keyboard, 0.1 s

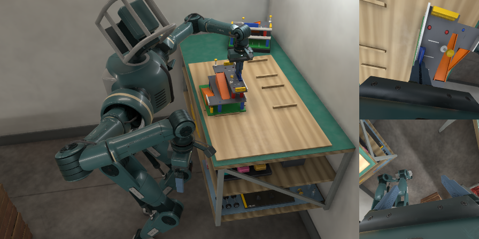R -20 814 675, 0 100 0, -21 0 -98, 110. L 249 911 1380, 0 100 1, -99 0 -14, 3. Base. Camera 1071, -3 66 75, 100 4 0

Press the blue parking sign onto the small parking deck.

L> f1 x3
